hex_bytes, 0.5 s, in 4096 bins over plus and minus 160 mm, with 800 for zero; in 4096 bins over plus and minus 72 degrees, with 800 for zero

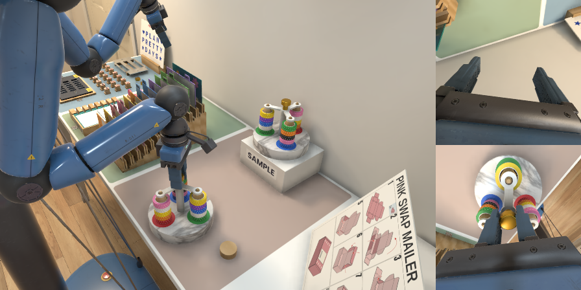R -94 568 636, 0 100 0, -21 0 -98, 28. L -202 408 1288, 28 89 36, -26 -29 92, 94. Base. Camera 1573, 1 58 81, 100 -1 0

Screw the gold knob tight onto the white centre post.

8018058027FB7FEEA0C83800800800800800800000800800800
